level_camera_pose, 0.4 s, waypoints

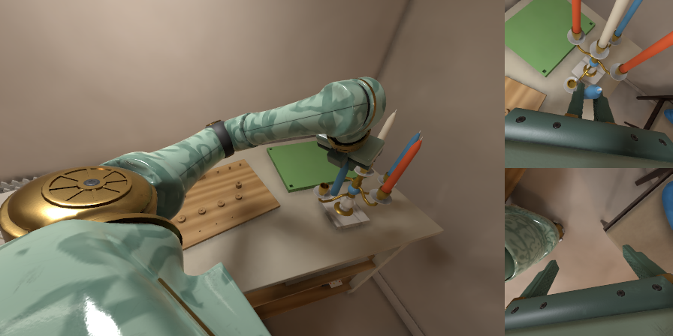R 440 619 -236, 0 100 0, 97 0 -25, 110. L 230 282 343, 43 82 38, 66 0 -75, 16. Base. Head 50 41. Camera 1390, 0 66 75, 100 0 0
R610655191500600500597500475110 L557571336543582538566500425016 B500500500 E500500

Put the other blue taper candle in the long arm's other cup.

L556573347543582538566500425012
